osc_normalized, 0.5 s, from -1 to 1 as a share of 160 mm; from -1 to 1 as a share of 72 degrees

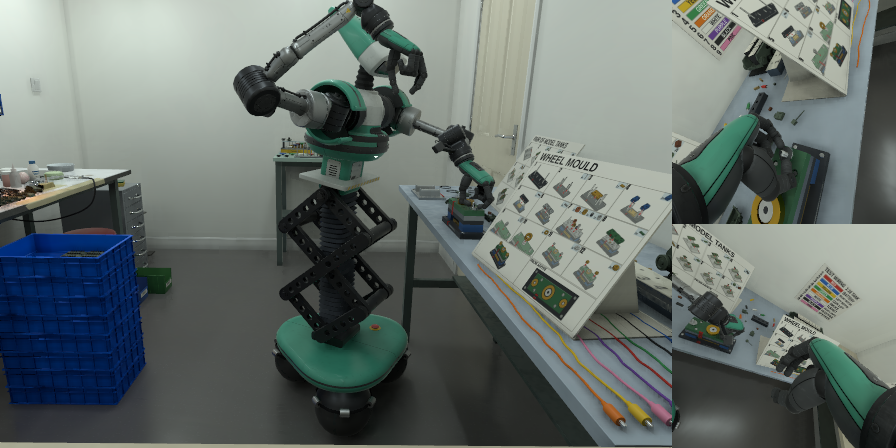R 334 -344 1202, 1 0 -100, 97 26 1, 24, tips 15 27 125, 23 66 126, 6 67 125, -10 40 66, -21 39 59. L 490 -146 881, -1 -2 -100, -97 26 1, 9, tips 17 -29 107, 18 -63 108, 7 -44 65, -10 -43 57, -21 -41 52. Base. Camera 743 -1418 1164, -47 84 -26, 87 49 2

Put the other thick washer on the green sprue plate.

[0.000, 0.000, 0.000, 0.000, 0.000, 0.000, 0.50, 0.000, 0.000, 0.000, 0.000, 0.000, 0.000, 0.000, 0.000, 0.000, 0.000, 0.000, 0.000, 0.000, 0.000, 0.000, 0.001, -0.001, -0.012, 0.000, 0.000, 0.000, 0.72, 0.002, 0.033, 0.011, -0.007, -0.053, 0.014, 0.000, 0.000, 0.000, 0.000, 0.000, 0.000, 0.000, 0.000, 0.000, 0.000, 0.000, 0.000]
